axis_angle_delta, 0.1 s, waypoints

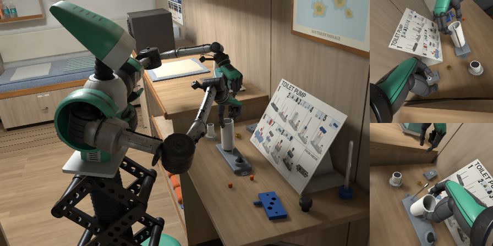R 474 140 949, -4 3 -100, 57 82 0, 46, tips 15 15 124, 24 76 125, 6 75 125, -10 42 56, -22 42 51. L 493 379 974, -1 -1 -100, -64 77 0, 11, tips 15 -28 124, 15 -66 126, 6 -44 74, -10 -40 66, -22 -39 60. Base. Camera 492 -1128 1550, -13 90 -42, 99 10 -10

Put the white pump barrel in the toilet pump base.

right position: 0.0 0.0 -0.3; gripper: 3.1; thumb: 0.2 2.1 -0.4; index: -0.1 -1.1 -0.2; middle: 0.0 -0.9 -0.2; ring: 0.0 -0.1 0.1; little: 0.0 0.0 0.0
left position: 0.0 0.0 0.0; rotation: -0.82 -0.01 -0.57 0.7; gripper: 1.2; thumb: 0.0 0.0 0.0; index: 0.0 0.0 0.0; middle: 0.0 0.0 0.0; ring: 0.0 0.0 -0.1; little: 0.0 0.0 0.0
base: 0.0 0.0 0.0
